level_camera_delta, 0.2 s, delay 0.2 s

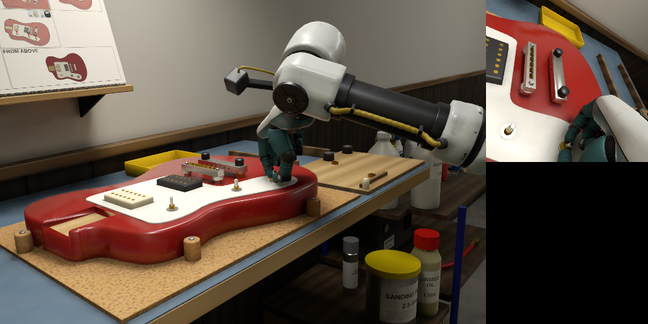R 45 207 704, 0 100 0, -31 0 95, 3, tips 18 34 106, 18 58 109, 6 45 70, -10 42 62, -22 41 56. Base. Camera 258, -1 24 97, 100 4 0

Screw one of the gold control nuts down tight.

R499500500500500500504t493498499i507503499m500500500r500500500l501500499 B500500500
